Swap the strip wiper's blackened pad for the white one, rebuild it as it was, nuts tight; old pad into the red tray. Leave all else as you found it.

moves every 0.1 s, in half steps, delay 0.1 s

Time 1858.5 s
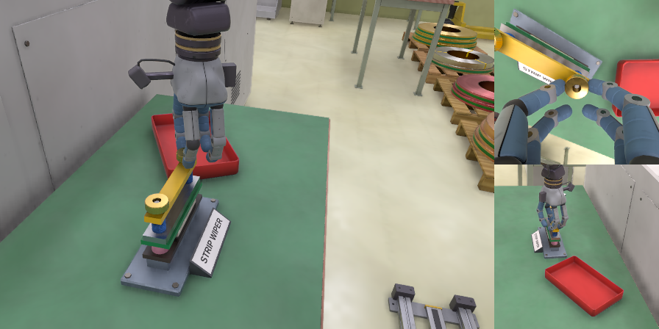C533 R487576377500600500465500594025t519480646i518521646m482510642r482491642e540456324

R497500506500458500500
R495498509500438500500t500510497i500484495m500499501r500500501
R491498509502414500500t500512496i500482494m500498499r500502499
R489500509502396500500i500484494r500502499
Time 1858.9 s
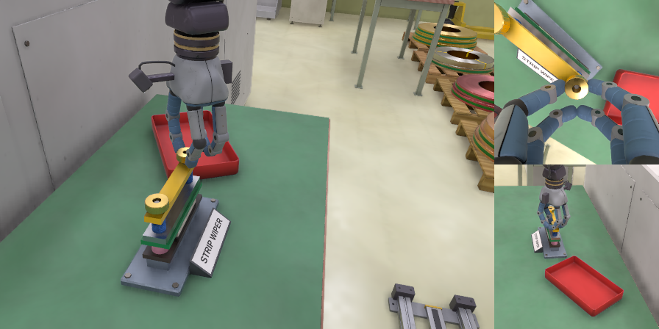C533 R487576379500600500436500577024t519480646i518520646m482507642r482493642e539456325

R485500508500386500500t499511497i500484495m500499500r500501500
R485500510500382500500t499509497i500486495m500501500r500499500
R485500506502382502500t499508497i500488496m500503501r500498501
R482500504502382502500t499507497i500491497m500504501r500496501
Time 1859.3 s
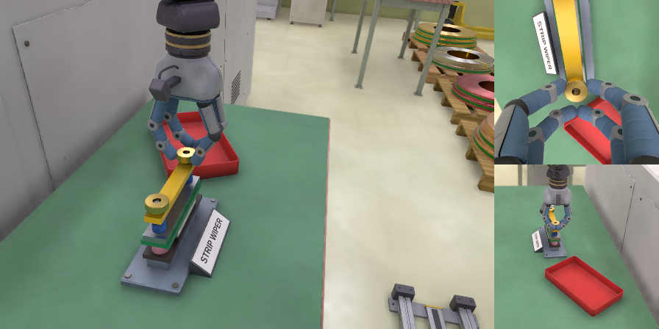C533 R484576380500600500400500508023t519480647i518519646m482507642r482492642e537458326

R482498498502382500500t499506498i500492498m500505502r500495502
R483500496502382500500t499507498m500503501r500497501
R485500490502382502500t499511496i500487496m500497499r500503499
R486500487500382502500t499513495i500484494m500493497r500507497
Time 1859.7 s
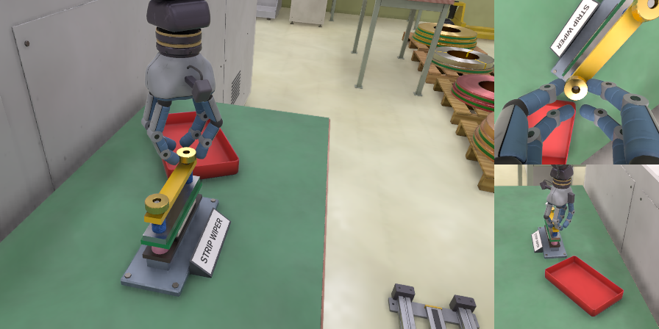C533 R481576379500600500419500441025t519479647i518520646m482512644r482488644e536458325

R492500485500382500500t499512496i500486495m500495498r500505498
R492500485502382500500i500486495m500497499r500503499
R498500482502382500500t499511496i501486495m500500501r500501500
R500498482500386502500t499510497i501487496m500501501r500499501
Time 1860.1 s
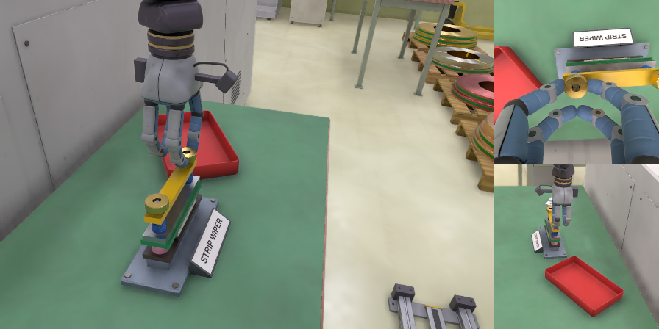C533 R479576376500600500498500400024t519480647i518520646m482507642r482493642e535458324

R502500484500404500500i501488496m500502501r500498501
R505500489500428500500t499509497i501489497
R501500494500460500500t499509497i501490497m500503501r500497501
Rt499507498i501493498m500505502r500495502
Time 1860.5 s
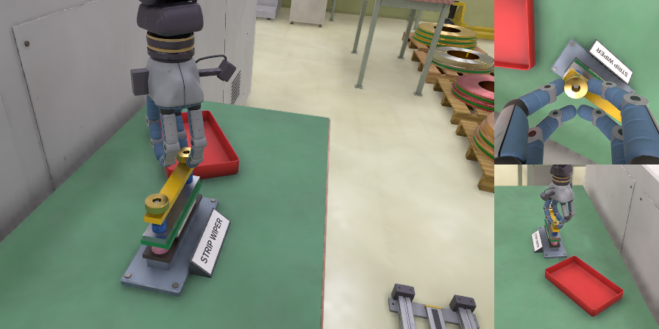C533 R479576373500600500556500417024t519480647i518520647m482509643r482491643e536457322

Rt499506498i501494498m500505501r500494501
Ri501493498m500503501r500497501
Rt500505498i501494498m500501500r500499500
R500500500500506500500t500502500i500498500m500499500r500502500
